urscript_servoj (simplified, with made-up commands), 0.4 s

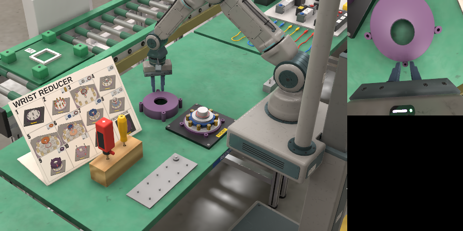R joints -9 46 1 96 -2 37 51, 594 99 48, 0 0 -100, 64 77 0, 25. Torso joints 601. Base. Camera -561 1339 1152, 53 -61 -59, -76 -65 0
servoj([-0.1657, 0.8076, 0.0242, 1.6823, -0.0285, 0.6506, 0.8968])
rq_move(197)
set_torso([0.601])
set_base([0.000, 0.000, 0.0000])

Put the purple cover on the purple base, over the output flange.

servoj([-0.1673, 0.8594, 0.0210, 1.6760, -0.0275, 0.6048, 0.8954])
set_base([0.000, 0.000, -0.0004])
